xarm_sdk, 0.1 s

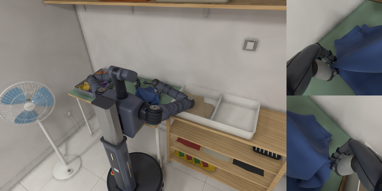R 516 4 870, 0 4 -100, 98 19 1, 0, tips 16 38 123, 20 53 125, 4 52 125, -13 47 122, -28 49 109. L 517 231 877, 1 -4 -100, -100 7 -1, 5, tips 17 -37 123, 21 -58 125, 4 -57 125, -12 -53 122, -27 -53 109. Base. Camera -640 -687 1880, 64 48 -60, 54 -84 -9
right.set_servo_cartesian([516.1, 4.0, 870.2, 179.3, -2.3, 101.1])
right.set_gripper_position(0)
right.move_thumb(15.8, 38.5, 123.5)
right.move_index(20.4, 53.0, 125.4)
right.move_middle(4.0, 51.6, 125.2)
right.move_ring(-12.7, 47.2, 122.0)
right.move_little(-27.7, 49.0, 109.3)
left.set_servo_cartesian([516.8, 230.8, 876.5, -179.4, -2.2, -93.8])
left.set_gripper_position(44)
left.move_thumb(16.7, -37.4, 123.3)
left.move_index(21.1, -57.8, 125.3)
left.move_middle(3.9, -56.8, 124.7)
left.move_ring(-12.5, -52.6, 122.0)
left.move_little(-27.2, -53.4, 109.4)
base.move(0.0, 0.0, 0.0)

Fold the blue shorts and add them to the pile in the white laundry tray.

right.set_servo_cartesian([515.2, 4.2, 890.0, 179.3, -2.3, 101.2])
right.move_thumb(16.7, 49.4, 119.5)
right.move_index(20.0, 46.6, 123.1)
right.move_middle(4.0, 48.4, 123.8)
right.move_ring(-12.7, 47.1, 122.0)
right.move_little(-27.6, 48.9, 109.3)
left.set_servo_cartesian([516.9, 231.0, 894.8, -179.5, -2.1, -93.8])
left.set_gripper_position(0)
left.move_thumb(16.4, -49.1, 118.8)
left.move_index(20.9, -49.1, 122.2)
left.move_middle(4.1, -52.9, 123.0)
left.move_ring(-13.0, -52.3, 122.0)
left.move_little(-27.0, -53.4, 109.4)
